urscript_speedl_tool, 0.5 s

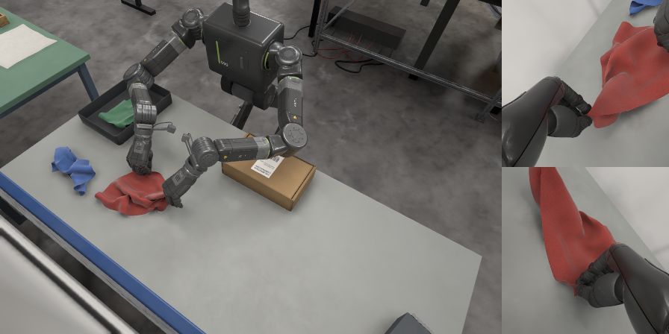R -353 1027 728, -1 100 -1, -24 -1 -97, 0, tips 15 39 125, 21 51 126, 3 49 125, -13 46 122, -27 49 109. L -220 967 581, -5 100 -2, 85 5 52, 0, tips 14 -46 123, 23 -51 126, 3 -44 124, -13 -47 122, -28 -49 110. Base. Camera 1883, 2 80 59, 100 -3 0

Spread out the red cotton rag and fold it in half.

speedl(in_tool([0.000, 0.000, -0.036, 0.00, 0.00, 0.00]), a=5) # right
rq_move(255) # right
set_thumb([0.000, 0.000, 0.000]) # right
set_index([0.000, 0.000, 0.000]) # right
set_middle([0.000, 0.000, 0.000]) # right
set_ring([0.000, 0.000, 0.000]) # right
set_little([0.000, 0.000, 0.000]) # right
speedl(in_tool([0.000, 0.000, 0.000, 0.00, 0.00, 0.00]), a=5) # left
rq_move(255) # left
set_thumb([0.000, 0.000, 0.000]) # left
set_index([0.000, 0.000, 0.000]) # left
set_middle([0.000, 0.000, 0.000]) # left
set_ring([0.000, 0.000, 0.000]) # left
set_little([0.000, 0.000, 0.000]) # left
set_base([0.000, 0.000, 0.000])
